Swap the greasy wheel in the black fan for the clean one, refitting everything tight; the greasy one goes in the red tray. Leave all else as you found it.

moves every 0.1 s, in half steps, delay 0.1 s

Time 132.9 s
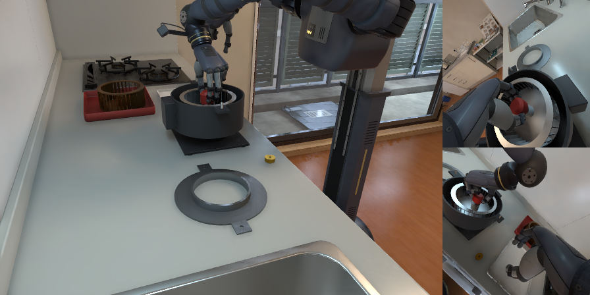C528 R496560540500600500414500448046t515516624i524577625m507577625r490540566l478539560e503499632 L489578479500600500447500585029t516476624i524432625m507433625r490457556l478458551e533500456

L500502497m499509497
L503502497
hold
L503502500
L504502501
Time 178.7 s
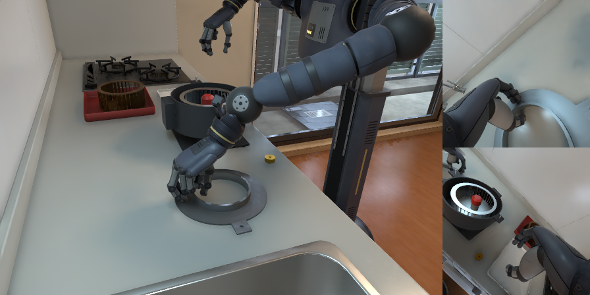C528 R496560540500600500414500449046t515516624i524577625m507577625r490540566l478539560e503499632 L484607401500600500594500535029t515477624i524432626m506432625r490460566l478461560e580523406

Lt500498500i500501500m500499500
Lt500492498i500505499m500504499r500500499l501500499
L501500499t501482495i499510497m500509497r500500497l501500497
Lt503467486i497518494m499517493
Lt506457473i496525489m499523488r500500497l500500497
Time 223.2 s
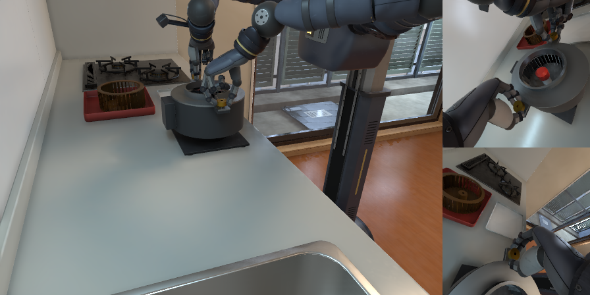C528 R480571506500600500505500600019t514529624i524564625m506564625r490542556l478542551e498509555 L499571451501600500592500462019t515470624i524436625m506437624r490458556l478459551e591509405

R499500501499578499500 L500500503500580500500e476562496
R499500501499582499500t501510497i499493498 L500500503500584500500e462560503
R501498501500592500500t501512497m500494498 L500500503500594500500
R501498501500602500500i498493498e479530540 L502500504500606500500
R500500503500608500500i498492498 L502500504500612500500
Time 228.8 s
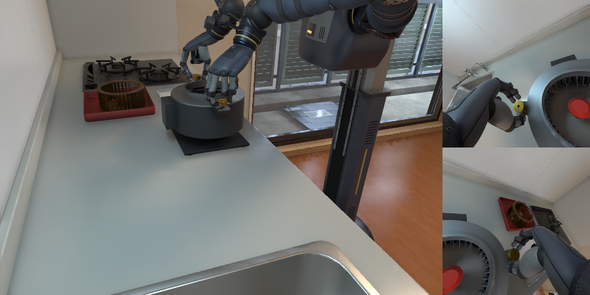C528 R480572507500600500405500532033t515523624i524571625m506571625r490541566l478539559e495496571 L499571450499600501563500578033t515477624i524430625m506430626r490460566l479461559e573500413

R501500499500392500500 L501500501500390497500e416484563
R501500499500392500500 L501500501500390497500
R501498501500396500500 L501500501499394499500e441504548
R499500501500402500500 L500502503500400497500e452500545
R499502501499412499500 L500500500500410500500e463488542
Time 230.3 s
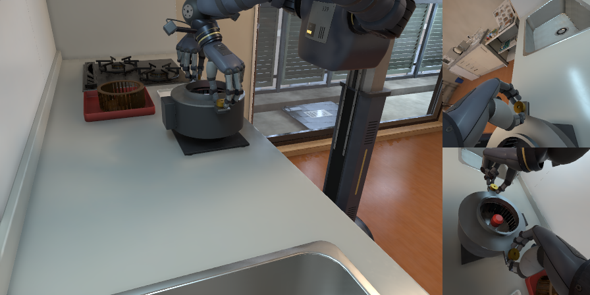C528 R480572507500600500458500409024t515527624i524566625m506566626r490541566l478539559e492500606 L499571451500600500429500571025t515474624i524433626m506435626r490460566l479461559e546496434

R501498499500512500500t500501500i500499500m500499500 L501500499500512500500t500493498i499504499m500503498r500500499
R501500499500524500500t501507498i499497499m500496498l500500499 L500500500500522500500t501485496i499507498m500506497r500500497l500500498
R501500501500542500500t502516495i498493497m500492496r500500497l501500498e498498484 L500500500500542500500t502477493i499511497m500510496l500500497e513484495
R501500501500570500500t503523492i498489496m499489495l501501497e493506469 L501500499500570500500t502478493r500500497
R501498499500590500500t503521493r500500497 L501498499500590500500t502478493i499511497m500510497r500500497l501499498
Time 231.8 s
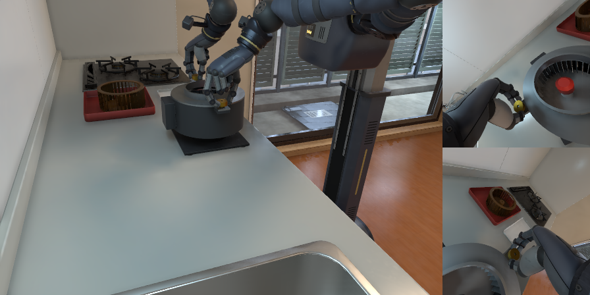C528 R480572506500600500451499587019t514530624i524564625m506563625r490542556l478541551e496502561 L500571451500600499599500516019t516470624i523436625m506437625r490458556l478459551e586502407

R500498500499580499500t503517495i499490497m500492497r500502499 L501500501501580499500r500499499
R500498503499572499500t504520493i498488496m500490496e504526479 L501500501501574501500t501480494m500510496
R501498501500570500500t504521493e511504477 L501500501501570501500t501481494e508530491
R501498501500572500500e511498480 L501500501500572500500e497550492
R501498501500574500500e508502486 L501500501500576500500t501482494i498509497m500509496e484560493
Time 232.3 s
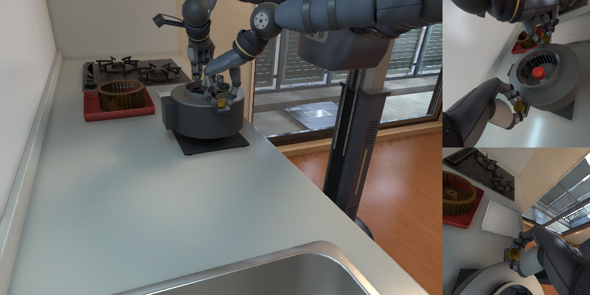C528 R480572506500600500511500599018t515530624i524564625m505563625r490543556l478542551e497509555 L499571451500600500590500457019t515470624i524436625m506437625r490457556l478458551e591507405

R501498501499576501500 L501500501500578500500t501483494e472562498
R501498501500586500500 L501500501500588500500i499509497
R501498501500594500500 L501500501500596500500t501482494
R501498501500584500500 L503500503500586500500t501480494i499511497m499510496
R501498501500564500500 L503498503500566500500t501479493
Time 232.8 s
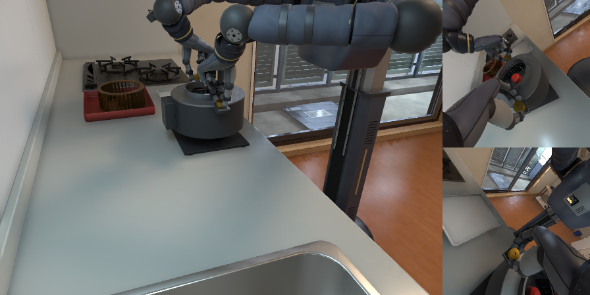C528 R480572506500600500577500563018t514530624i524564625m505563625r490543556l478542551e497512555 L499571451500600500534500406019t516471624i524436625m506438624r490457556l478458551e582519406

R501498501500536500500t503520494m500492497 L504498501500536500500
L504498501500514500500
hold
Lt501480494i499509497m501508497
Rt503519494i498489497
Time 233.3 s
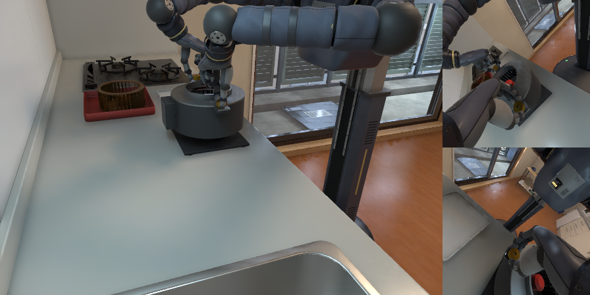C528 R480572506500600500589500545018t514530624i524564625m505563625r490543556l478542551e495514559 L499571451500600501511501401019t515471624i524436625m505438624r490457556l478458551e575521408

Lt501481494
R503498500t503518494i498490497m501492497 Lt501482495i498508498m500508497
Rt503517494m501493497 Lt502483495m499507497
Rt503516495 Li499507498
Ri498491497 L503500500t502484495
Rm500494498
hold
R501498501500520500500t503525491i498486495m499489496 L503500500499518501500t503476491i498511496m500510495r500500501e486494506
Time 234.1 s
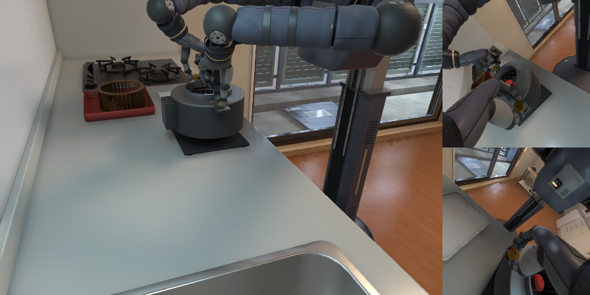C528 R480572506500600500589500545019t515530624i524564625m506563625r490543556l478542551e495513559 L499571451500600501511501401019t515471624i524436625m505438625r490457556l478458551e574521408

R501498501499556501500t504530488i498483494m499486494 L503500500499554501500t504469487i498515494m500514493
R501498501499580501500t504532487i497481494m499485494e479488569 L503500500497580500500
R501498501499590499500 L503500503497590500500t503469487i498517494m500516493
R503498500499582499500t506532487 L504498501497582500500r500500499e435494540
R503498500500564500500 L504498498499564499500
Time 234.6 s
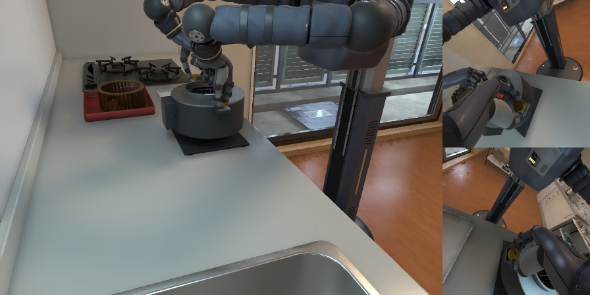C528 R480572507500600500600500496017t513530624i524563625m505563625r490543556l478542551e491512571 L499571451499600501462500407018t517470624i524436625m506439624r490457556l478458551e563521414

R503498500500542500500 L504498498499542499500
Rt508530488i497484494
R503498497t509529489m501486494 L506498497497506500500t498467486m500512494
Rt509527489i497485494m501487494
Rt509527490m500488495
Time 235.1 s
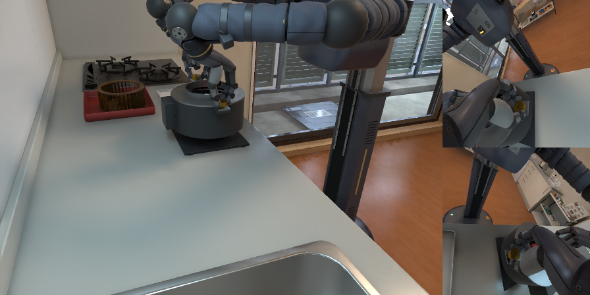C528 R480572507500600500593500464017t511530624i524563626m506563625r490543556l478542551e489511581 L499571451500600501434501425018t519471624i524436625m506440624r490457556l478458551e555521419

R503498500500504500500t508526491i497486495 L507498496497504500500
R503498500500510500500 L507498496497508500500
R503498500500522500500 L507500496497520500500
R503498500500536503500t509526490 L505500494497534500500t497467486
R503498500500534500500 L504498496497534500500e479492516
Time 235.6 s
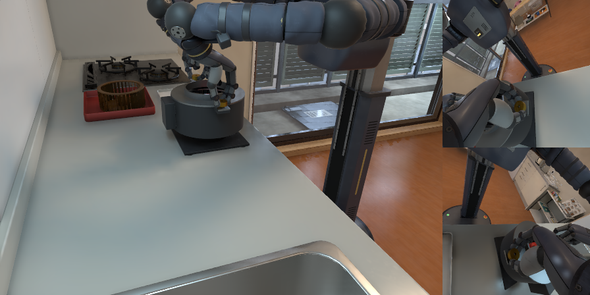C528 R480572507501600500590499457018t512530624i524563625m506562625r490543556l478542551e489510583 L499571451500600501429501430018t519471624i524436625m506440625r490457556l478458551e554521420

R503498500500518500500 L505498494497518500500
R503498500t512527489i497485494
Lt496467486
L505498494
R503498500500504500500t513529488i497484494m499487494 L505498494497504500500
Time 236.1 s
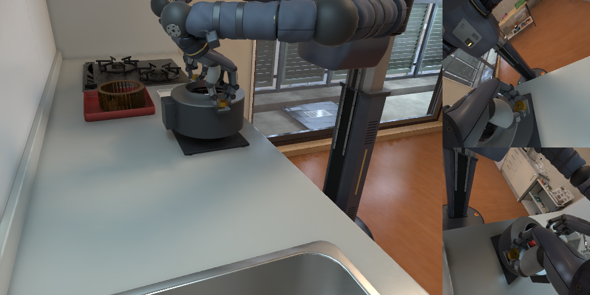C528 R480572507500600500583500444017t511530624i524563625m506563625r490543556l478542551e489509587 L499571452500600501419501441018t518471624i524436625m506440624r490457556l478458551e552520422

R503498500500510500500t513531487i497483493m499486493 L505498494497510500500e496488504
R503498500500522500500i497482493 L505498494497522500500e490478510
R504498501500536500500t513532486m500486494 L505498494497536500500t495468486e484470517
R504498501500534500500 L505498494497534500500e488468516
L505498494496518502500
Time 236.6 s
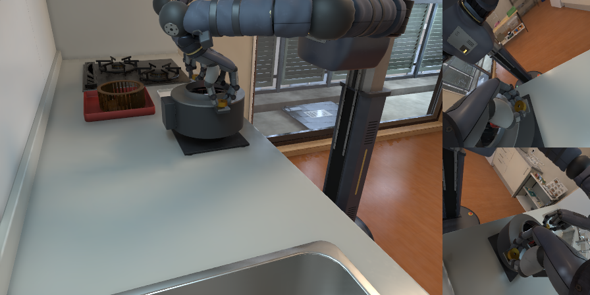C528 R480572506501600500574500432017t511530624i523563625m505562625r490543556l478542551e489507591 L499571452500600502411501454018t518471624i524436625m506440624r490457556l478458551e550517425

R503498500501506501500
hold
hold
R504498501499504501500t515531487m499487494 L504498493497504500500
R504498501499508501500 L504498493497508500500
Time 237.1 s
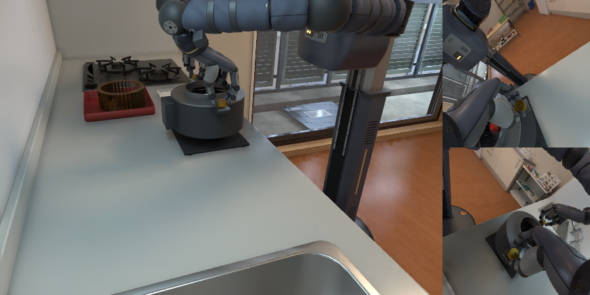C528 R480572506500600500568500427017t511530624i523563625m506562625r490543556l478542551e489506593 L499571452500600501408501461018t518471624i524436625m506441624r490457556l478458551e549515426

R504498501500522500500t515530488i498483494 L505498494496524502500e493480510
R503498500500536500500 L507498493496536502500t494468486e493472513
R504498501500528500500 L505498491496528502500
L505498491497512500500
Rt516527489m501488495
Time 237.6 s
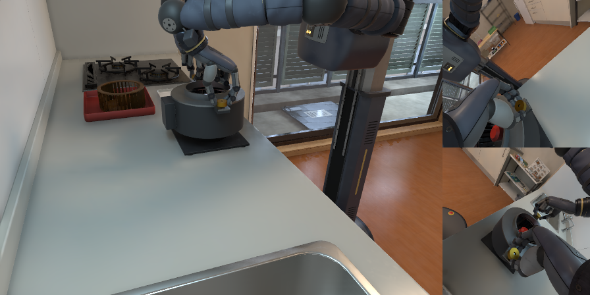C528 R480572507500600499554499416017t511531624i525563625m505563625r490543556l478542551e490504597 L499571452500600501402500478017t518471624i524435625m506441624r490457556l478458551e547512428

Lt492468486m500510495
Rt513520493i497488496m500491497 Lt495476491i498514496m500508496
Rt504507499i499496499m499497499 Lt497491498i499505499m500503499
Rt500499500i500501500m499500500 L505498494496500502500t500501500i500499500m501499500
Rt500498500i500502500m499502500 Lt500502500i500498500m501498500
R503496500t501498500i500503500m499503500 L504496493t500503500i500496500m500496500
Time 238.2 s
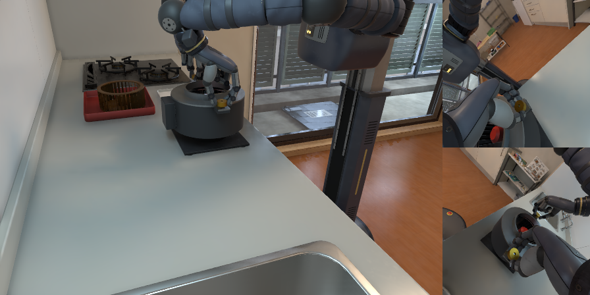C528 R480572507500600500553500415019t510529624i525563625m505563626r490543556l478542551e490504597 L499571452501600501402501479019t519472625i524435626m505441624r490457556l478458551e547512428

R503486500t501497500i500504500m500504500 L501486493t499503500i500495500m500496500
R503472500t503489500i500511500m501511500r500498504l500499504 L501472496t498510499i500489500m500485500r500500503l500501504
R503456503t505479500i499518500m501518500r500499503l500499503 L504456498t497517500i500482500m501475500r500501504l500501503e507468501
R509446508t504476500i499523500m501523500r500498506l501498506 L513448498t498521500i499479500m501474500r500502507l501502506e514454500
R526442528t502485500i499516500r500499504l500500503e518458531 L537442496t498515500i499486500m501485500r500501504l500501503e532452484
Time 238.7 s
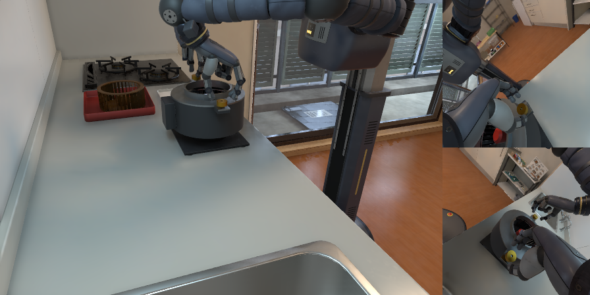C528 R480566507500600500553500415044t513517624i525576626m505576626r490542559l478541554e491501598 L500566451500600500402500479046t517484624i525422626m506423625r490458558l478459553e548508428

R542442545r500500504l500500503 L561442491r500499503l500500503e553462465
R551442554m500502499r500500502l500500502 L576442489r500500502l500500502e565468457
R554446556r500500502 L579446489e568466463
R555450558r500500502 L579448489r500500502l501500501e570462470
R553450558r500500502l501500501 L576450489r500500502l501500501e570458475
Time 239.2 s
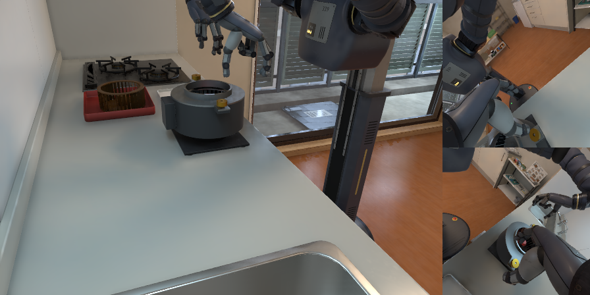C528 R491551518500600500553500415075t515501624i524592626m506592625r490541564l478540558e497490611 L515551448499600500402499479076t515499624i524408626m506408625r490459564l478460558e562498420

R544456550r500499501 L566456491r500501501e562460484
R536466537r500499501l501499501 L552466494r500501501e549468491
R522482521 L528482496e527482498
L508494497
hold
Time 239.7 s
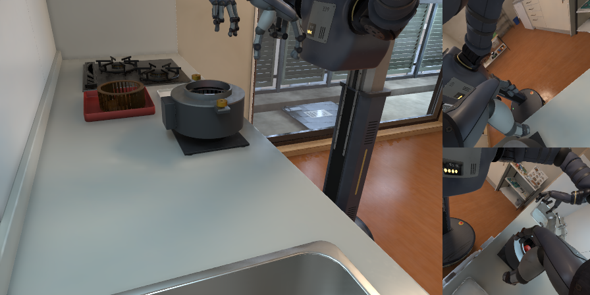C528 R502541529500600500553500415075t515501624i524592626m506592625r490540566l479539560e505486624 L531541447499600500402499479076t515499624i524408626m506408625r490460566l479461559e576489416

R496500499
hold
L501498501500502500500
hold
hold
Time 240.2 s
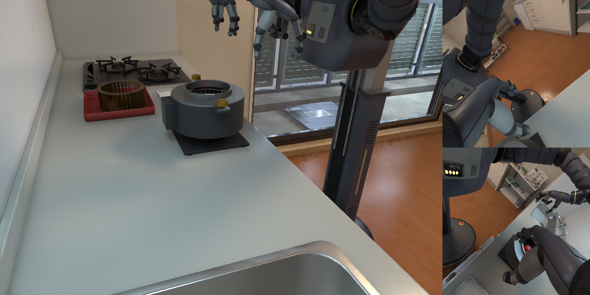C528 R501541529500600500553500415075t515501624i524592626m506592625r490540566l479539560e504486624 L530541446500600500402500480076t515499624i524408626m506408625r490460566l479461559e576489416

hold
hold
hold
hold
hold
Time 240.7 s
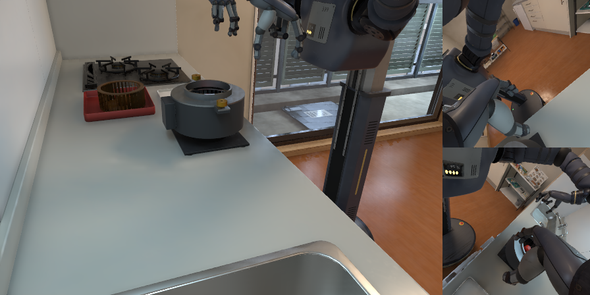C528 R501541529500600500553500415075t515501624i524592626m506592625r490540566l479539560e504486624 L530541446500600500402500480076t515499624i524408626m506408625r490460566l479461559e576489416

hold
hold
hold
hold
hold
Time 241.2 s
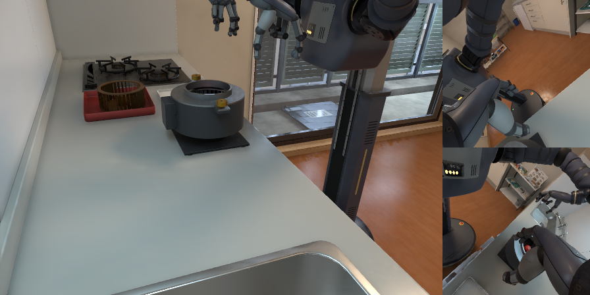C528 R501541529500600500553500415075t515501624i524592626m506592625r490540566l479539560e504486624 L530541446500600500402500480076t515499624i524408626m506408625r490460566l479461559e576489416

done
